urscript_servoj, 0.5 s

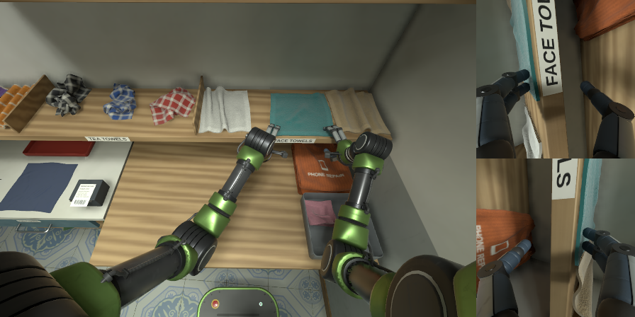R joints 23 15 99 13 -94 -33, 671 -361 331, 87 21 -46, 44 11 89, 80, tips 0 -48 146, 12 49 147, -12 49 146. L joints -33 25 84 -3 -85 8, 678 -138 332, 81 -37 -45, -41 19 -89, 79, tips 0 48 145, 12 -47 146, -12 -48 147. Torso joints 806. Base. Head 0 54. Camera 107 -2 1002, 58 0 -82, 0 -100 0
servoj([0.3946, 0.2597, 1.7194, 0.2293, -1.6436, -0.5791]) # right
rq_move(93) # right
set_thumb([0.000, -0.048, 0.146]) # right
set_index([0.012, 0.049, 0.147]) # right
set_middle([-0.012, 0.049, 0.146]) # right
servoj([-0.5749, 0.4328, 1.4621, -0.0579, -1.4913, 0.1371]) # left
rq_move(96) # left
set_thumb([0.000, 0.048, 0.145]) # left
set_index([0.012, -0.047, 0.146]) # left
set_middle([-0.012, -0.048, 0.147]) # left
set_torso([0.806])
set_base([0.000, 0.000, 0.0000])
set_head([-0.0009, 0.9507])

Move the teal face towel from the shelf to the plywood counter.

servoj([0.4123, 0.2138, 1.7807, 0.2345, -1.6647, -0.5915]) # right
rq_move(97) # right
set_thumb([0.000, -0.049, 0.146]) # right
set_index([0.012, 0.046, 0.147]) # right
set_middle([-0.012, 0.045, 0.146]) # right
servoj([-0.5980, 0.3850, 1.5352, -0.0660, -1.5216, 0.1573]) # left
rq_move(102) # left
set_index([0.012, -0.043, 0.147]) # left
set_middle([-0.012, -0.044, 0.147]) # left
set_base([0.000, 0.000, -0.0001])
set_head([0.0003, 0.9507])
